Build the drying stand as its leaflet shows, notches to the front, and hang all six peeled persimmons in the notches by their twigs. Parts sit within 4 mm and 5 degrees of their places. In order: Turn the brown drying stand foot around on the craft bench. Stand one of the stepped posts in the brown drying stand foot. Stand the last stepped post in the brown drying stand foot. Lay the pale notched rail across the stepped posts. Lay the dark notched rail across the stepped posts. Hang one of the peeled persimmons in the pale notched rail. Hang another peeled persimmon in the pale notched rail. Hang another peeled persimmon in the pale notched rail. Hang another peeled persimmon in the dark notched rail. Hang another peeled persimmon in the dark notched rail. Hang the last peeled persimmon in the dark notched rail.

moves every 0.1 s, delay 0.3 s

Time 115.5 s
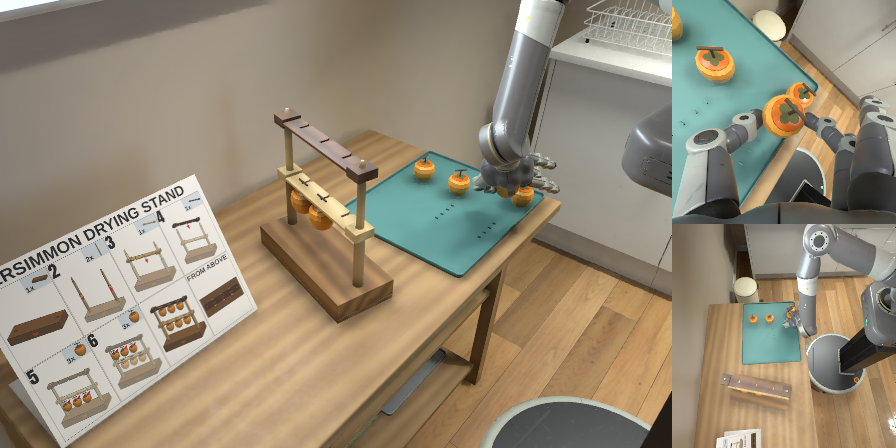C536 R604682543529573561595470492050t500462676i530605672m500535678r470601674e612542531

R481500510500481500500i500497502r500497501
R480500509500481500500
R479500508500482501500
R477500507500482501500i500500499r500499500
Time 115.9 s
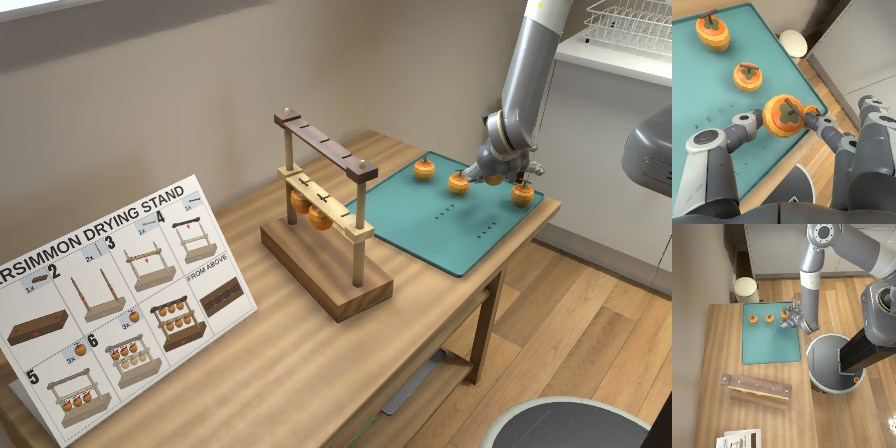C536 R595679548509573568592468521050t500462676i530603673m500535678r470596676e616539532

R476500505500481501500
R475500504500481501500i500500499e509500504
R475500503500482500500i500496502e509500504
R474500502500482500500i500494503
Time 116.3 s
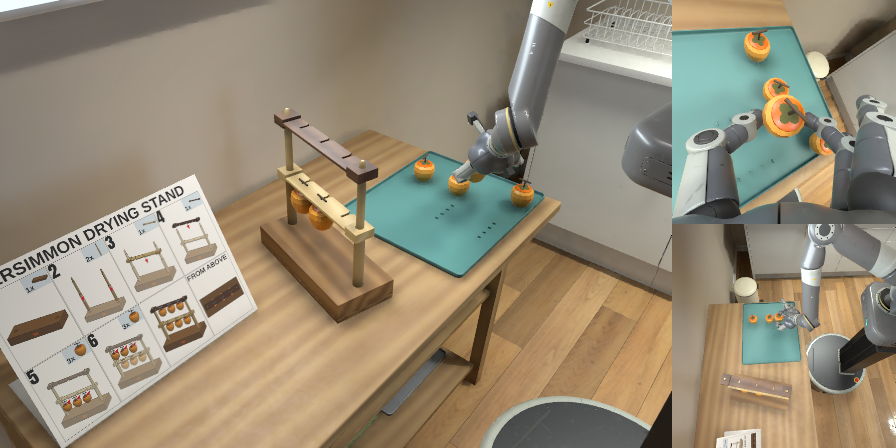C536 R584680551490573568583469546050t500462676i530602673m500535678r470595676e618539533

R473499501500481501500
R473499501499481501500
R474500501499482501500
R474500500500482501500
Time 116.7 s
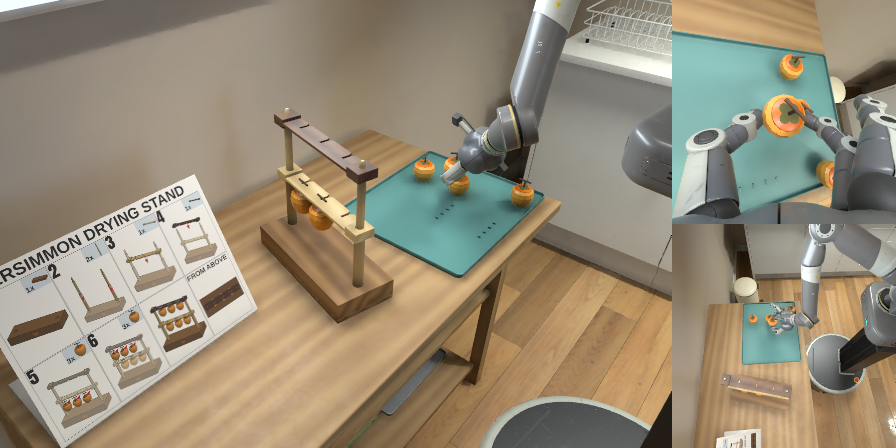C536 R573680552474573563569468565050t500462676i530597675m500535678r470595676e620538534

R474500499500481500500
R475499499499481500500
R475499498499482501500
R476499498499482501500
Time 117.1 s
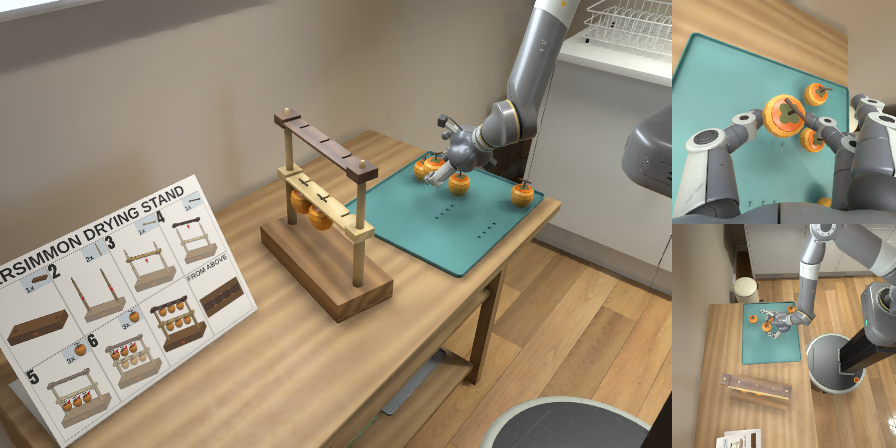C536 R560680551456573552545468583050t500462676i530596676m500535678r470595676e621538534

R477500498500481500500
R477500498500481500500
R478500498499482501500
R480499499499482501500
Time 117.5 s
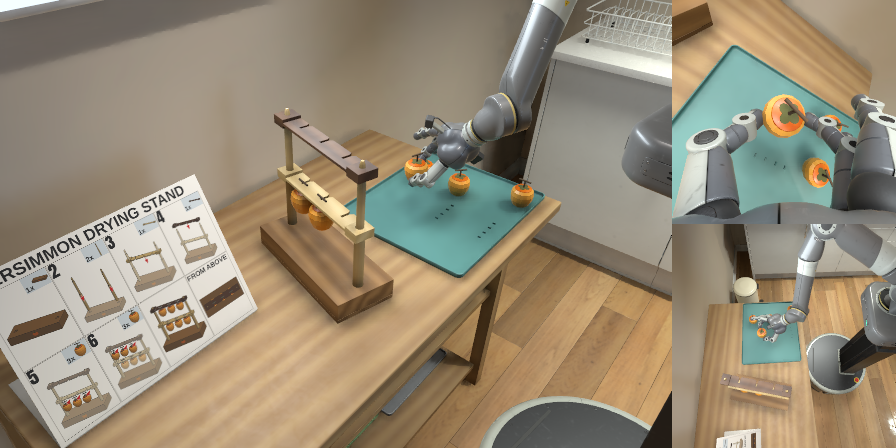C536 R550680550444573539524468592050t500462676i530596676m500535678r470595676e623537535

R481499499499482501500
R482501499499482500500
R485510499499485500500
R489520501499489501500
